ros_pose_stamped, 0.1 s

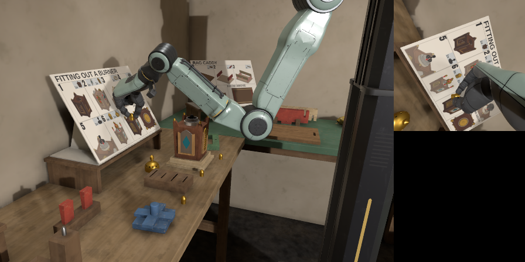R 641 87 214, 17 -48 -86, 98 17 9, 2, tips 19 41 148, 21 70 150, 9 54 76, -13 52 67. Base. Camera 126 938 455, 29 -91 -30, -95 -31 2
pose: {position: {x: 0.6405, y: 0.0872, z: 0.2144}, orientation: {x: 0.629, y: 0.732, z: -0.132, w: 0.226}}
gripper: {position: 0.0018}
thumb: {thumb_x: 0.0193, thumb_y: 0.0413, thumb_z: 0.1482}
index: {index_x: 0.0214, index_y: 0.0702, index_z: 0.1497}
middle: {middle_x: 0.0085, middle_y: 0.0541, middle_z: 0.0758}
ring: {ring_x: -0.0135, ring_y: 0.0522, ring_z: 0.0672}
base: {forward: 0.0000, left: 0.0000, turn_left: 0.000}

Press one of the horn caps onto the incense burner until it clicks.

pose: {position: {x: 0.6405, y: 0.0872, z: 0.2144}, orientation: {x: 0.629, y: 0.732, z: -0.132, w: 0.227}}
gripper: {position: 0.0001}
thumb: {thumb_x: 0.0205, thumb_y: 0.0543, thumb_z: 0.1443}
index: {index_x: 0.0233, index_y: 0.0570, index_z: 0.1451}
middle: {middle_x: 0.0085, middle_y: 0.0533, middle_z: 0.0764}
ring: {ring_x: -0.0135, ring_y: 0.0523, ring_z: 0.0672}
base: {forward: -0.0006, left: 0.0000, turn_left: 0.000}
